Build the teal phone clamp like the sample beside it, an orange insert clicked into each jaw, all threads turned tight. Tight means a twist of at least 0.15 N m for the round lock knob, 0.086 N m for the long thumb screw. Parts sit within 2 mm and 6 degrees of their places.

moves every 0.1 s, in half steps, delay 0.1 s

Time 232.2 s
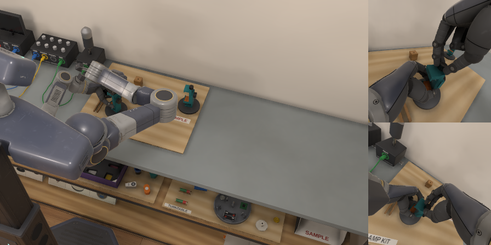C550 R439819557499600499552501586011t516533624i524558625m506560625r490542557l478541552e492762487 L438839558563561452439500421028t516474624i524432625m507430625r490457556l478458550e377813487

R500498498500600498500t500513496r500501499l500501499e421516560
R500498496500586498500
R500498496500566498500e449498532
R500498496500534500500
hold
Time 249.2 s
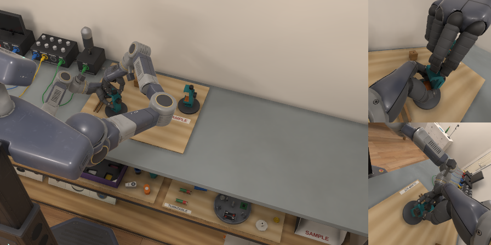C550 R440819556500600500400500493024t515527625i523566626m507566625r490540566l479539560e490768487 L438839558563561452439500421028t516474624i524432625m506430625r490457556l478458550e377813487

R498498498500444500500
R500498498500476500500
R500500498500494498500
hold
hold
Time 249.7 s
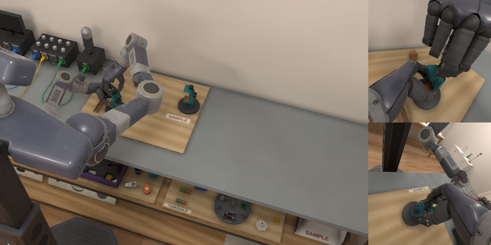C550 R440819556500600499408499460024t515527625i523566626m507566625r490540566l479539560e480764497 L438839558563561452439500421028t516474624i524432625m506430625r490457556l478458550e377813486

hold
R500498498t500506500i500494500m500495500
hold
Rt500505500i500493500m500495500
R498500498t500505500i500493500
Rt500500499i500493500m500499500
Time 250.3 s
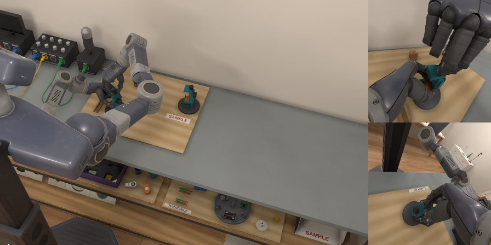C550 R440818556500600500408500460014t515532625i524560626m507562626r490540566l479539560e480764497 L438839558563561452439500421028t516474624i524432625m506430625r490457556l478458550e377813486

Rt500504499i500497499m499497499
Rt500510497i499496498m499495498r500501498l500500498
Rt501512496i499496497m499494497r500500497
Rt501511497r500500497l501500497
Rt501511497i499494498m500494498r500500497
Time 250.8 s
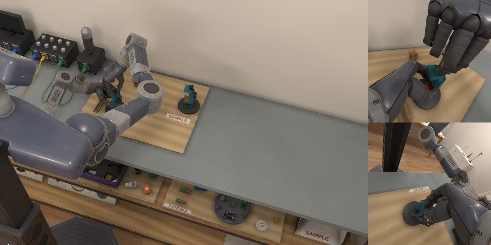C550 R440819556500600499408500460011t515533624i524557626m506561625r490540564l479539558e480764497 L438839558563561452439500421028t516474624i524432625m506430625r490457556l478458550e377813487

R498498498500516500500r500500497l501501497
R498498498500542500500t501511497r500500497e537506472
R500500498500566500500t501512496r500500497l500500498
R500500498500586500500m500493497r500500497l500500498
R500500500502596500500t501513496i498494498m500492497l500500498e563508429
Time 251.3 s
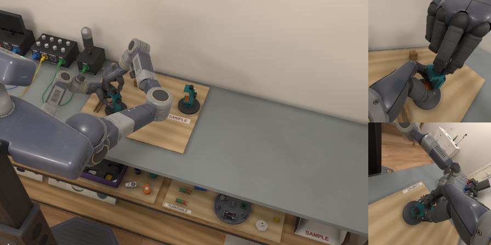C550 R440819556500600499400500497010t515534624i524557626m506561626r490540559l479540554e488765491 L438839558563561452439500421028t516474624i524432625m506430625r490457556l478458550e377813487

R500500500502596498500t502514495i498493497r500501498l500501498
R500498500500590500500i498492497e542478448
R500498500500582500500l500501499
R502498500500576498500t501514496m499491496r499501499l500501499
R502498500502572500500
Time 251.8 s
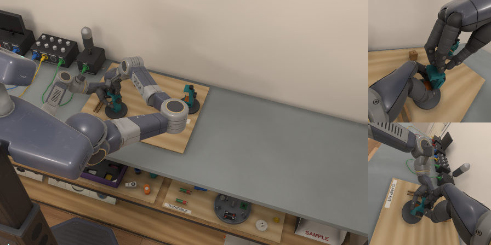C550 R440819556500600499432501573010t515534624i524557625m506561626r491541557l479541552e501762475 L438839558563561452439500421028t516474624i524432625m506430625r490457556l478458550e377813487

R502498500502568500500e500474504
R502498500500570498500r500502499
R502498500500574498500
R502500500500578498500
R502500500500586498500e464510550
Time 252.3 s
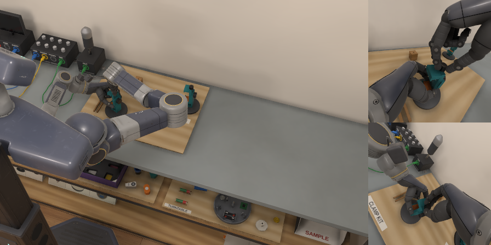C550 R440819556499600499493501600010t515534624i525557626m506561625r490543556l478541551e501756477 L438839558563561452439500421028t516474624i524432625m506430625r490457556l478458550e377813487

R502498500500596498500
R502498500500600500500e435512571
R502500500500600500500
R502498498500600498500e423518563
R502498496498596498500
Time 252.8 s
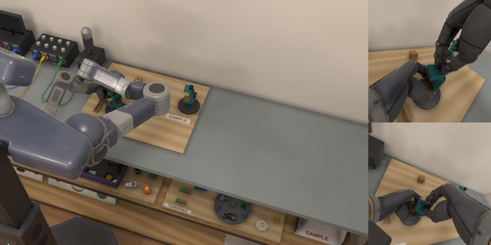C550 R440819557499600500568501573010t516534624i524557625m506560625r490543556l478541551e487760493 L438839558563561452439500421028t516474624i524432625m506430625r490457556l478458550e377813487

R502498496498584498500e436508541
R502498494498564498500e453486530
R502498494500534498500
hold
R502498496498502500500
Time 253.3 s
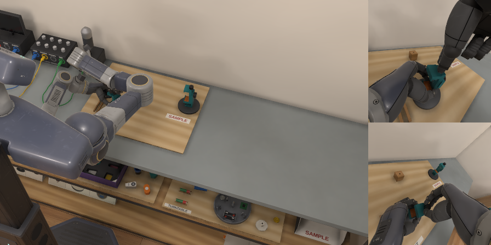C550 R440819557500600501599500515010t516534624i524557625m506560625r490543556l478541551e472761503 L438839558563561451439500421028t516474624i524432625m506430625r490457556l478458550e377813486

hold
hold
Rt501510497i498494498m500495498
Rt500503499i499498499m500499499
Rt500499500i500501500m500501500
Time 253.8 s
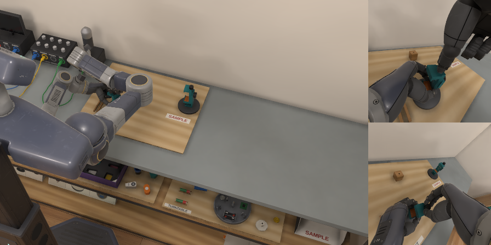C550 R440819557500600500599500514010t516533624i524557625m506560625r490543556l478541551e472761503 L438839558563561452439500421028t516474624i524432625m506430625r490457556l478458550e377813486

Rt500498500i500502500m500502500
Rt500497500i500503500m500504500
R500500496t499497500i500505500m500505500
Rt499496500i500508500r500499502l501498503
Ri500506500r500498506l500498505
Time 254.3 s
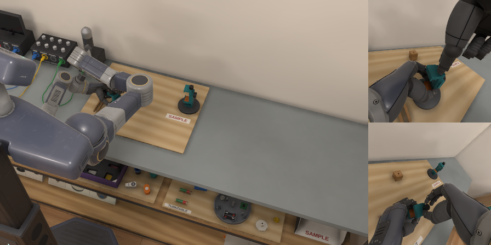C550 R440819556500600500599500514019t516529625i524561626m506564625r490543556l478541551e472761503 L438839558563561452439500421028t516474624i524432625m506430625r490457556l478458550e377813486

Rt499499500i499503500r500499504l500499504
Rr500499507l500500502
R498498498500494500500r500499505l500500502
R498500500500470500500r500498503e525488487
R500500500500442500500r500500502l500500502
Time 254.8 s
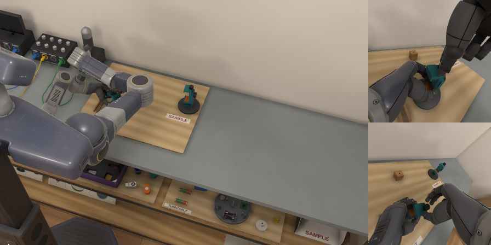C550 R440819556500600500599500516025t515527625i523567626m506566625r490541564l478540556e472761503 L438839558563561452439500421028t516474624i524432625m506430625r490457556l478458550e377813486

R500498498500420500500r500500501e559480465
R498498498500406502500l501500502 Lt498480494
R498498498500402502500e577478439
R498500498502400500500
R498500498500400500500e565484431
